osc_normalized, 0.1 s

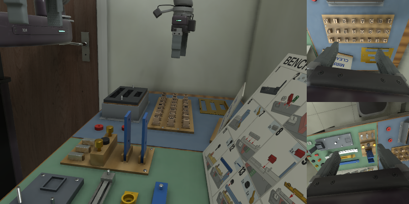R 280 -226 307, 0 0 -100, -1 100 0, 94. L 529 184 227, -1 0 -100, 17 98 -1, 94. Base. Camera 551 -617 292, -12 95 -30, 99 15 5

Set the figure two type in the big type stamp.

[0.000, 0.000, -0.031, 0.000, 0.000, 0.000, -1.00, 0.000, 0.000, -0.037, 0.000, 0.000, 0.000, -1.00, 0.000, 0.000, 0.000]
